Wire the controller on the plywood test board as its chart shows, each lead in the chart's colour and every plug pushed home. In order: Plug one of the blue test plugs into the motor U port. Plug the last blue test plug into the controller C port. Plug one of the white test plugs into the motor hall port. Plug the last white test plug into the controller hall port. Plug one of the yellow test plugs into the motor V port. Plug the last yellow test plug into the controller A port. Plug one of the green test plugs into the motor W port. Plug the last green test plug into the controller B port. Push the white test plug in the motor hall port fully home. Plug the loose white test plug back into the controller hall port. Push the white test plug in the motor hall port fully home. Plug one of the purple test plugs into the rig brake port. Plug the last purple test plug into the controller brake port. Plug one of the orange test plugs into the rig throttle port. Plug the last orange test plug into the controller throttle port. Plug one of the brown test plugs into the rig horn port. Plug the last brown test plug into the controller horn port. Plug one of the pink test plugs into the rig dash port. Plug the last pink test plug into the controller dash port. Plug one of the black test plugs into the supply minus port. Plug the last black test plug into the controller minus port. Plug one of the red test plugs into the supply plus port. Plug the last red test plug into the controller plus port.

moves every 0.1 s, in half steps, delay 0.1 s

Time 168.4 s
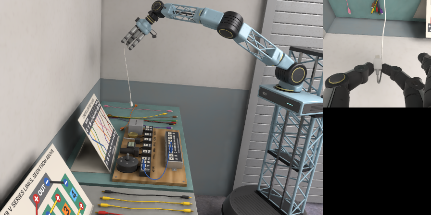C519 R456566749436577500500500400011t500482675i530594676m500517678r470595677e597524686

R549498496499500488500m500465481
R578494491500500482500
R600494489500500475500
R618498487501500469500
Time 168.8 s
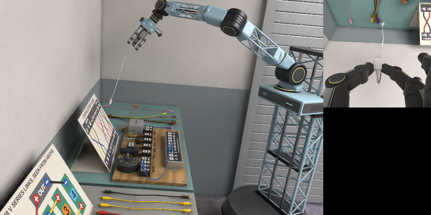C519 R468566748443582500500499400011t500482675i530594676m500517678r470595677e601520682

R629496487501500465500
R634496485501498463500
R637496487501500461500
R635498489501500461500
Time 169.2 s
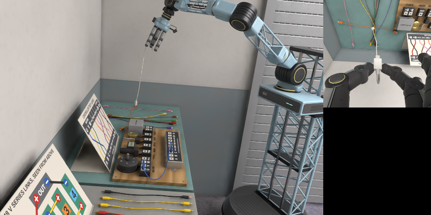C519 R496566745464593500501500400011t500482675i530594676m500517678r470595677e610511673

R633498488501500461500
R635498487501500461500
R632498486499500461500
R616498488500500465500
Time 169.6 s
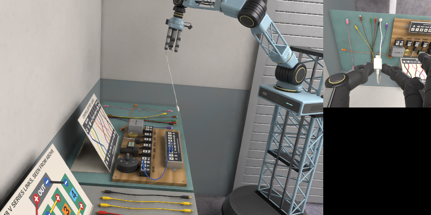C519 R526566742488599500501500400011t500482675i530594676m500517678r470595677e618506665

R595498493501500471500
R571500495501500477500
R550500496500500484500
R528500497500502490500
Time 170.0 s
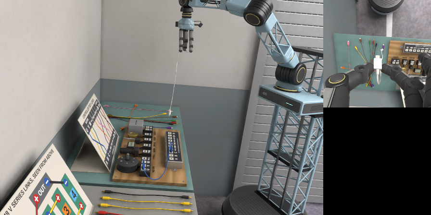C519 R545566740505600500501500400011t500482675i530594676m500517678r470595677e624503660

hold
hold
hold
R500498500500500498500
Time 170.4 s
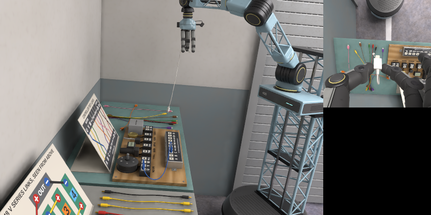C519 R547566740508600500500500400011t500482675i530594676m500517678r470595677e624503659

R502498500
R516500496
R534500489500500498500
R561498479501500496500
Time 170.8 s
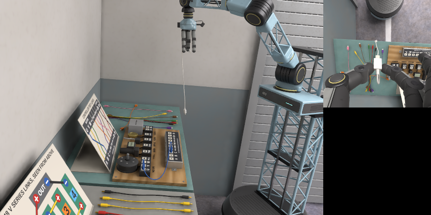C519 R549566739509600499500499400011t500482675i530594676m500517678r470595677e625502659

R582498471500500494500
R598498463500500492500
R612498460500500492500
R617498458500500492500
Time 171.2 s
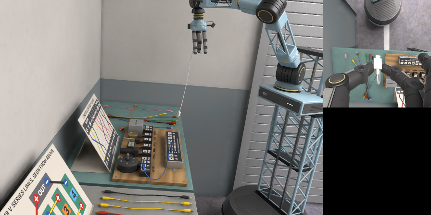C519 R568565733513599500500500400011t500482675i530594676m500517678r470595677e636498650

R619498458500500490500
R613512456501500487500
R603532450501500487500
R569564446501500487500
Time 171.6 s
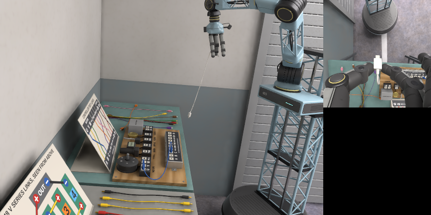C519 R592567723518598500500500400011t500482675i530594676m500517678r470595677e655495639

R528592448501500487500
R495612454499500488500
R481616455500500490500
R479616458500500494500
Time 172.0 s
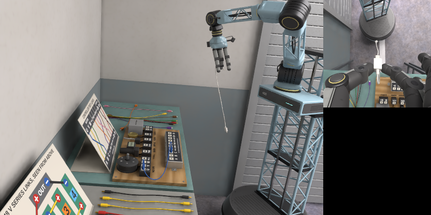C519 R597588712526596500501500400011t500482675i530594676m500517678r470595677e658502628

R479616456499500496500
R478604462499500496500
R482588469499500496500
R485566475
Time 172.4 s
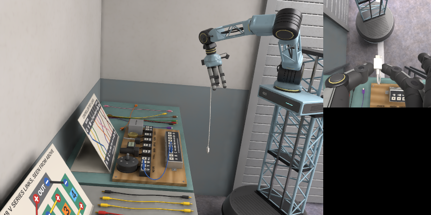C519 R593611704531595501501500400011t500482675i530594676m500517678r470595677e649514622

R489548482498500500500
R496528491
hold
hold
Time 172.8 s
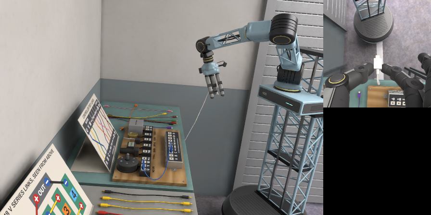C519 R591620700532595500501500400011t500482675i530594676m500517678r470595677e645520620

R500498500
hold
hold
R500498500t500521491m500464480
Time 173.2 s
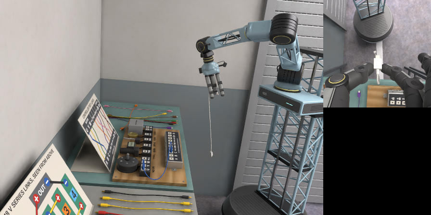C519 R591620700532595500501499400011t500482675i530594676m500517678r470595677e646520620

hold
hold
hold
hold
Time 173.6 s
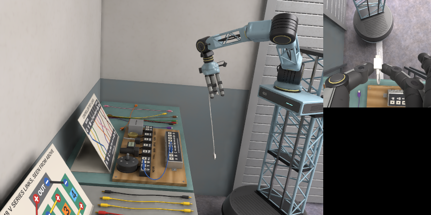C519 R591620700532595500501499400011t500482675i530594676m500517678r470595677e646520620

hold
hold
hold
hold
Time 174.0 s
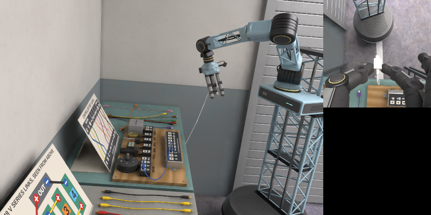C519 R591620700532595500501499400011t500482675i530594676m500517678r470595677e646520620

hold
hold
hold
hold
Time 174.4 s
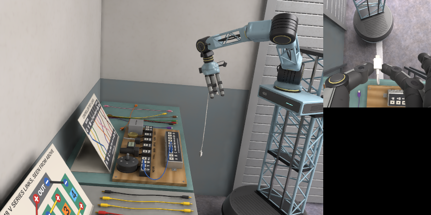C519 R591620700532595500501499400011t500482675i530594676m500517678r470595677e646520620

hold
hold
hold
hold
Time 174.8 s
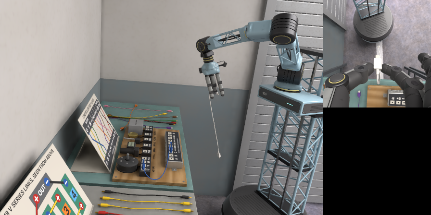C519 R591620700532595500501499400011t500482675i530594676m500517678r470595677e646520620

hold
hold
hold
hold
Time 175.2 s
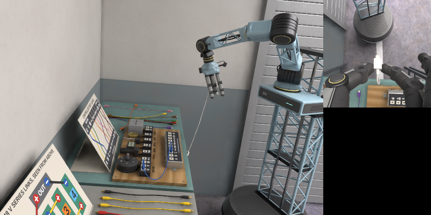C519 R591620700532595500501499400011t500482675i530594676m500517678r470595677e646520620

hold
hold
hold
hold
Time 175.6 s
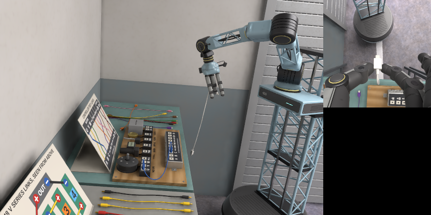C519 R591620700532595500501499400011t500482675i530594676m500517678r470595677e646520620

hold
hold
R497502478
R494504452
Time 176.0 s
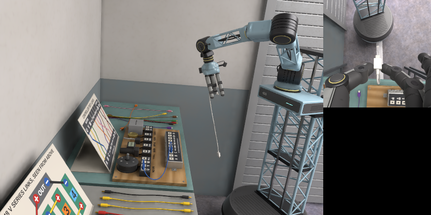C519 R591620700532595500501499400011t500482675i530594676m500517678r470595677e646520620

R493506423500500502500
R492510403501500504500
R492512385501500504500
R491512372501500504500
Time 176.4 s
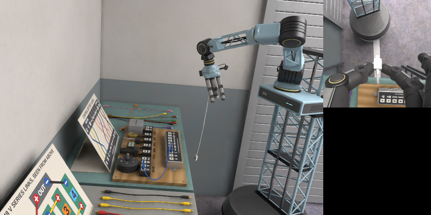C519 R589621685530595500501500400011t500482675i530594676m500517678r470595677e654522614

R488512367499500504500
R484514370498500507500e553526464
R469518376499500511500
R456522379498500515500
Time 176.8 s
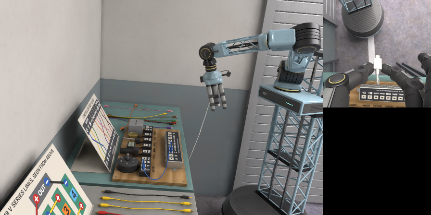C519 R586625654526597501501501400011t500482675i530594676m500517678r470595677e667527605

R436528392497500521500
R419530407497500530500
R405534418496500534500
R398536429497500536500e499550480
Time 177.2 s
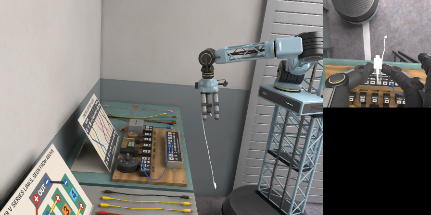C519 R571631632510600501501501400011t500482675i530594676m500517678r470595677e672535599

R392540438497500538500e495558479
R391542443495498538500e491558482
R390544447495498538500
R388544449495498538500
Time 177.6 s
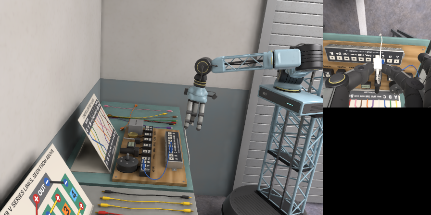C519 R547640618485599500501500400011t500482675i530594676m500517678r470595677e670547595

R389546451495496538500
R389548451497496538500
R387548452497498538500e469580493
R387548452495498538500e470580497
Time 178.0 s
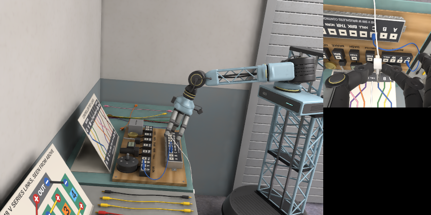C519 R523650607461592498503499400011t500482675i530594676m500517678r470595677e664561593

R389552453495496536500e466582502
R397556460496496534500
R427568473496498526500
R462574487498498517500
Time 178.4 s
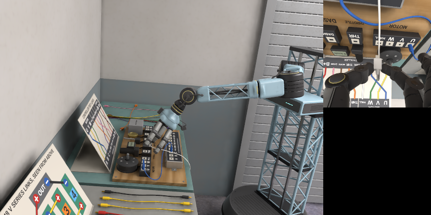C519 R501662597441581496505498400011t500482675i530594676m500517678r470595677e656579594

R484562496
R494548501
R497526505
R497508505
